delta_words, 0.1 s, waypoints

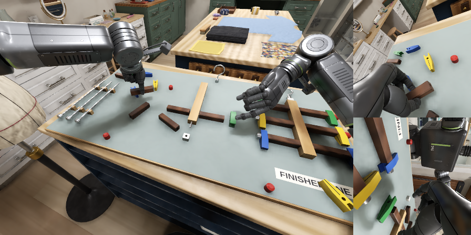R 191 304 338, -73 65 24, -31 0 -95, 53, tips 15 0 124, 15 93 125, 6 43 74, -10 41 66, -22 39 60. L -141 317 464, 0 100 -1, 30 0 -95, 7, tips 15 -30 124, 16 -59 125, 7 -44 66, -9 -41 58, -21 -40 53. Base. Camera 390, -2 72 70, 100 2 0

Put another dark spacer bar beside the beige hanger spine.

R up 1 tipaway 0 open 1t500500500i499500500m500500500l500500500 L right 92 up 5 away 39 cw 15 close 7t502481494i503518493m500499497r500500499l500499499 B500500500
